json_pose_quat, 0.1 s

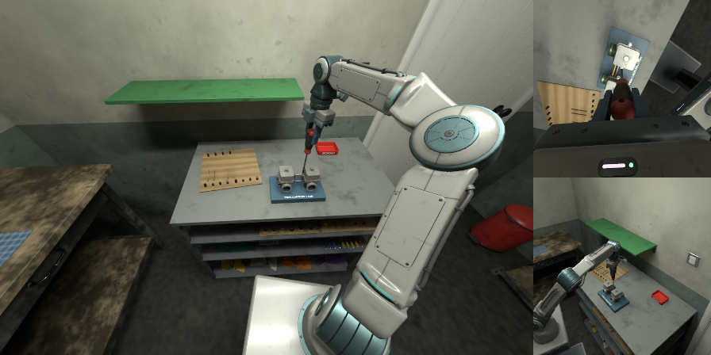R 583 72 297, -3 4 -100, -82 -58 0, 31. Camera 3 161 672, 69 9 -72, 13 -99 0
{"arm": {"position": [0.583, 0.072, 0.297], "rotation": [0.013, -0.887, 0.460, 0.024], "gripper": 0.031}}

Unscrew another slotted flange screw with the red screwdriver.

{"arm": {"position": [0.581, 0.071, 0.297], "rotation": [0.018, -0.747, 0.665, 0.020], "gripper": 0.023}}
